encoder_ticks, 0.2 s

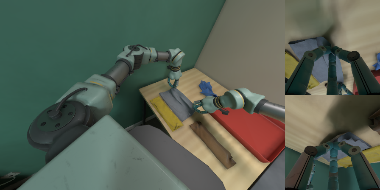R joints 92 22 -113 90 -101 48 73, 563 -5 63, 17 41 -90, -95 32 -4, 0, tips 0 -6 147, 6 6 147, -6 7 148. L joints 86 27 -100 60 -105 82 3, 647 200 64, 7 -16 -98, 99 -6 9, 1, tips 0 7 148, 8 -6 148, -7 -5 148. Torso joints 361. Base. Camera 87 49 590, 49 41 -77, 64 -77 0
3092,2297,760,3072,894,2593,2884,0,0,-6,147,6,6,147,-6,7,148,3026,2357,913,2726,850,2984,2086,1,0,7,148,8,-6,148,-7,-5,148,361,0,0,2048

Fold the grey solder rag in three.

3096,2308,753,3104,870,2563,2806,0,0,6,140,-7,-4,138,8,-4,138,3028,2366,913,2730,865,2992,2014,1,0,-8,141,-8,4,138,9,5,138,361,0,0,2048
